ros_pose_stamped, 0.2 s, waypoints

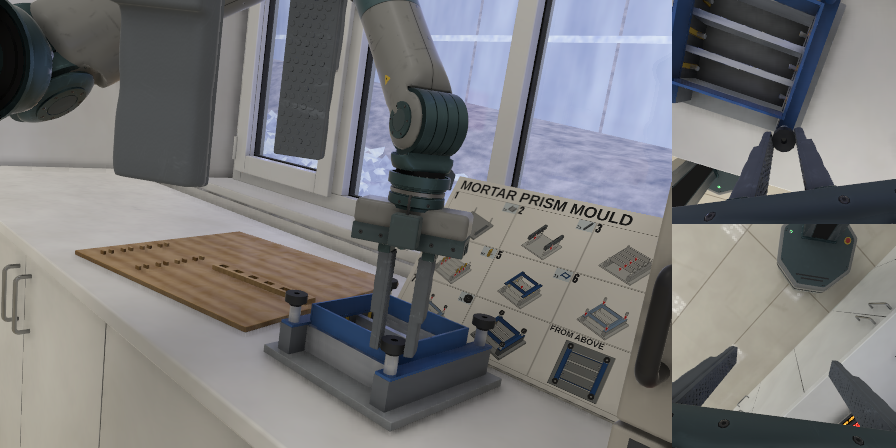R 496 -164 347, 0 0 -100, 0 100 0, 128. L 532 297 99, 0 0 -100, 99 -13 0, 30. Base. Camera 575 -384 361, -19 96 -19, 97 21 13
right_pose: {position: {x: 0.4959, y: -0.1645, z: 0.3468}, orientation: {x: 0.000, y: -1.000, z: 0.000, w: 0.001}}
right_gripper: {position: 0.1280}
left_pose: {position: {x: 0.5319, y: 0.2970, z: 0.0990}, orientation: {x: 0.752, y: 0.659, z: 0.000, w: 0.000}}
left_gripper: {position: 0.0302}
base: {forward: 0.0000, left: 0.0000, turn_left: 0.000}

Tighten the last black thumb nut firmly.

right_pose: {position: {x: 0.4959, y: -0.1645, z: 0.3469}, orientation: {x: 0.000, y: -1.000, z: 0.000, w: 0.001}}
left_pose: {position: {x: 0.5318, y: 0.2972, z: 0.0991}, orientation: {x: 0.752, y: 0.659, z: 0.004, w: 0.000}}
left_gripper: {position: 0.0005}
